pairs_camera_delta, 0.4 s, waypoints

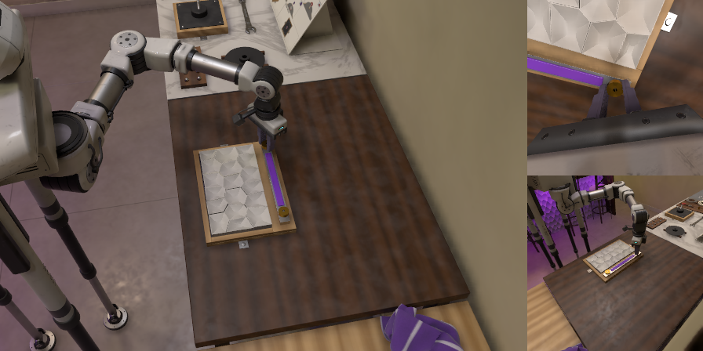R 8 -91 1475, -1 62 78, -65 -60 47, 25. Base. Camera 1154, 0 -62 -78

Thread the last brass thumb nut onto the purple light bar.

position x=+0 y=+1 z=-1 rotation rx=-0.6 ry=+28.0 rz=+34.3 grip=-24 | base forward=+0 left=+0 turn_left=+0.0
